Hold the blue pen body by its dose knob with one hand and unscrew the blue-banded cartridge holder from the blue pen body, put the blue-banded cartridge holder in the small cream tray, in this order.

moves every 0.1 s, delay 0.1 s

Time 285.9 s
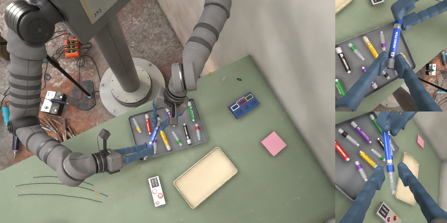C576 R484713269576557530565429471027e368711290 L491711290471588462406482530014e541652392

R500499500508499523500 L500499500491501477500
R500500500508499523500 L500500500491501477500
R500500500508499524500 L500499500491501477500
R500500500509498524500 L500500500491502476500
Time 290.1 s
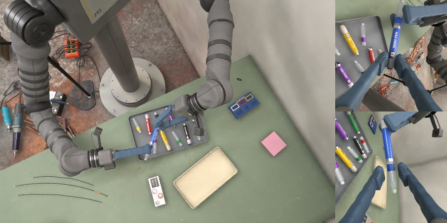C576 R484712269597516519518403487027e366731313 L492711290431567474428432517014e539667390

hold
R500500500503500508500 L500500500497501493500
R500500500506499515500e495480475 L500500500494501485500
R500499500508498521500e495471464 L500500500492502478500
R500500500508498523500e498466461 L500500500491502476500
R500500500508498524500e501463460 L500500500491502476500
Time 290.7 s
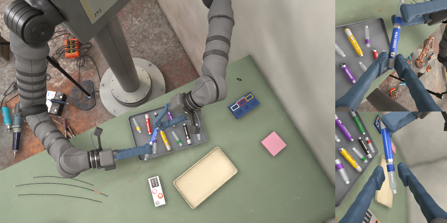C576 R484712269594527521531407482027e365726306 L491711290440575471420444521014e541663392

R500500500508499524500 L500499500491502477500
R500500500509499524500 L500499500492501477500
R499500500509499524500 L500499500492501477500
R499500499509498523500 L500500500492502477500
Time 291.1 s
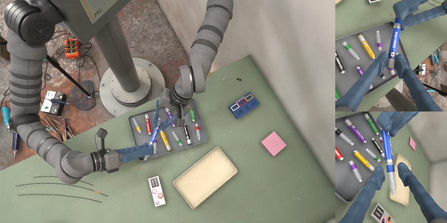C576 R484712269582550527556422474027e366713292 L492711290462585464408471528014e542654393

R499500499508498523500 L499500500491502477500
R499500500508498523500 L500500500491502477500e491475495
R499500500508498524500 L499499500492502477500
R499500500508499524500 L500499500492502476500
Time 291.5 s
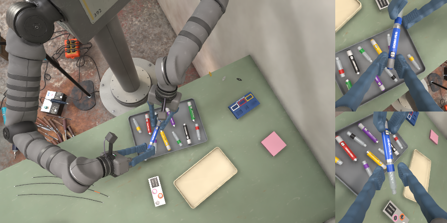C576 R484712269565567535576443468027e373700281 L491711290486588455405500531014e540644392

R500500500508499524500 L500499500492502476500
R500500500508498523500 L500500500491502476500
R500500500508498522500 L500500500492501478500
R500499500505499515500 L500500500494501485500
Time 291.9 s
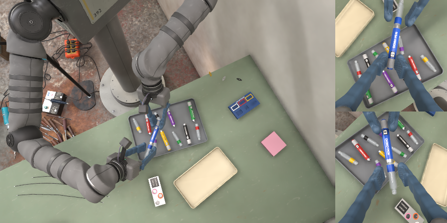C576 R484713269540580544590474465027e388688273 L491711290512583445411533532014e533633388

L500499500497500492500
R499500500500500503500
R500500500500500501473
hold
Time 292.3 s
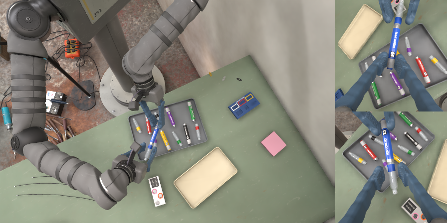C576 R484712269532582547592484465027e391685272 L492710290520579442415544530014e530631387

hold
hold
hold
hold
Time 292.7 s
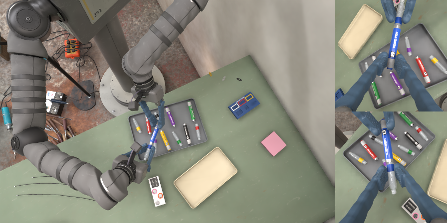C576 R484712269532582548592485465013e391685272 L492710290520579442415544530014e530631387

R500500500500500498500 L499500500501500501500
R500501500497500492500e488513505 L499501500503500508500
R500500500494501484500 L499501500506499516500
R500500500492502479500 L500500500507498521500
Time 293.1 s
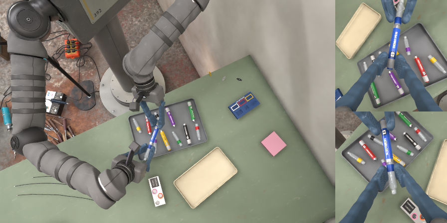C576 R484713269536581546592479465013e390686273 L491711290516581444413539531014e531631387

R500500500492502477500 L501499500507498523500
R500500500492501477500 L501499500507498523500
R500500500492501477500 L501500500508498523500
R500499500492501477500e470530523 L501500499508497523500
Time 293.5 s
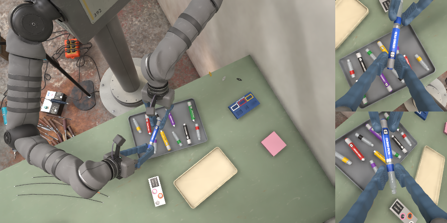C576 R484713269561571536579449467013e375697279 L491711290491588454406507532014e539642392

R500500500492501477500e473533526 L500500499508497523500
R500500500492501477500e477535529 L501500500508497523500
R500500500492501477500e480535532 L501500500508498523500
R499500500492501477500e485537534 L500500499508498523500
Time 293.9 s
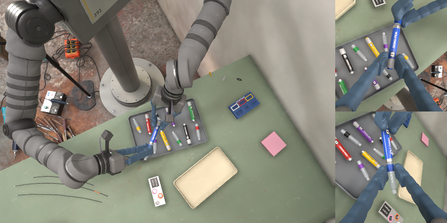C576 R484712269579555528561426472013e366709289 L491711290467586462407477529014e542651393

R499500500492501477500 L500500499508498523500
R499500500491501477500 L500500499508497522500
R500500500491501477500 L501500500508497522500
R500500500491501477500 L501501500508498523500
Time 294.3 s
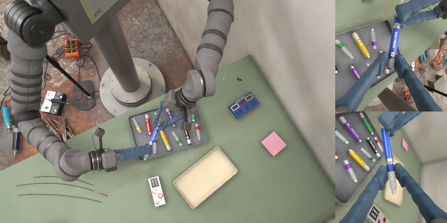C576 R484712269590536523541411479013e363719299 L491711290447579469415453525014e542658392

R500500499492501478514 L501501500508498522500
R499500499494501484500 L500500499506498515500
hold
L500499500501499502500
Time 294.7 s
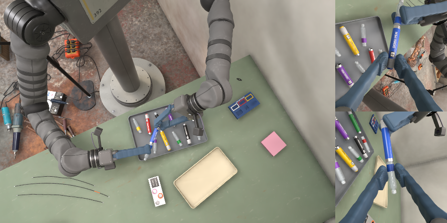C576 R484712269597516519519403486020e365729311 L491711290431567474428433518014e539666390

hold
hold
hold
hold
R500501500503500508500 L500501500497501492500
